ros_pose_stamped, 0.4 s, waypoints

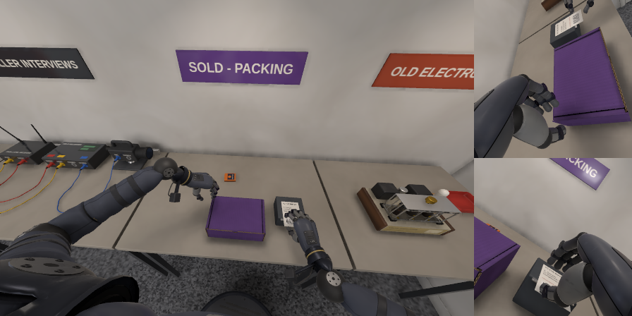R 439 -107 119, 57 30 -77, 74 23 63, 32, tips 15 24 124, 21 70 125, 4 70 125, -12 71 121, -28 73 109. L 447 230 156, 1 0 -100, -53 85 0, 30, tips 15 -24 125, 21 -70 126, 4 -70 126, -12 -70 122, -27 -72 109. Base. Camera 129 21 727, 70 18 -69, 25 -97 0
right_pose: {position: {x: 0.4392, y: -0.1074, z: 0.1186}, orientation: {x: 0.543, y: 0.768, z: 0.303, w: 0.154}}
right_gripper: {position: 0.0317}
right_thumb: {thumb_x: 0.0149, thumb_y: 0.0235, thumb_z: 0.1245}
right_index: {index_x: 0.0209, index_y: 0.0702, index_z: 0.1254}
right_middle: {middle_x: 0.0042, middle_y: 0.0702, middle_z: 0.1253}
right_ring: {ring_x: -0.0122, ring_y: 0.0707, ring_z: 0.1211}
right_little: {little_x: -0.0278, little_y: 0.0731, little_z: 0.1095}
left_pose: {position: {x: 0.4467, y: 0.2304, z: 0.1558}, orientation: {x: -0.273, y: 0.962, z: -0.001, w: 0.004}}
left_gripper: {position: 0.0304}
left_thumb: {thumb_x: 0.0148, thumb_y: -0.0242, thumb_z: 0.1246}
left_index: {index_x: 0.0209, index_y: -0.0696, index_z: 0.1258}
left_middle: {middle_x: 0.0042, middle_y: -0.0695, middle_z: 0.1255}
left_ring: {ring_x: -0.0124, ring_y: -0.0701, ring_z: 0.1217}
left_little: {little_x: -0.0272, little_y: -0.0722, little_z: 0.1091}
base: {forward: 0.0000, left: 0.0000, turn_left: 0.000}

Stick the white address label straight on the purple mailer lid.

right_pose: {position: {x: 0.4132, y: -0.1281, z: 0.1117}, orientation: {x: 0.551, y: 0.698, z: 0.369, w: 0.271}}
right_gripper: {position: 0.0319}
right_thumb: {thumb_x: 0.0146, thumb_y: 0.0235, thumb_z: 0.1244}
right_middle: {middle_x: 0.0042, middle_y: 0.0701, middle_z: 0.1253}
right_ring: {ring_x: -0.0122, ring_y: 0.0706, ring_z: 0.1211}
right_little: {little_x: -0.0277, little_y: 0.0733, little_z: 0.1094}
left_pose: {position: {x: 0.4611, y: 0.2671, z: 0.1594}, orientation: {x: -0.174, y: 0.985, z: 0.002, w: 0.003}}
left_gripper: {position: 0.0301}
left_thumb: {thumb_x: 0.0147, thumb_y: -0.0244, thumb_z: 0.1246}
left_index: {index_x: 0.0209, index_y: -0.0697, index_z: 0.1258}
left_middle: {middle_x: 0.0045, middle_y: -0.0690, middle_z: 0.1255}
left_ring: {ring_x: -0.0124, ring_y: -0.0700, ring_z: 0.1217}
left_little: {little_x: -0.0273, little_y: -0.0720, little_z: 0.1091}
